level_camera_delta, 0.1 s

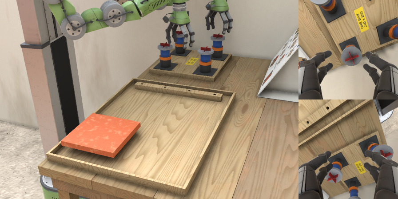R 114 539 1603, 1 100 0, -62 0 78, 84, tips 18 -50 147, 18 50 146, -18 50 147, -18 -50 147. L 319 539 1786, 0 100 -1, -63 1 78, 84, tips 18 50 147, 18 -50 147, -18 -50 147, -18 50 147. Base. Camera 1515, -2 46 89, 100 5 0

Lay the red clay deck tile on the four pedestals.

R498500503500496501501t500499500i500500500m500500500r500500500 L500501499501497500501t500500500i500500500m500500500r500500500 B500500499
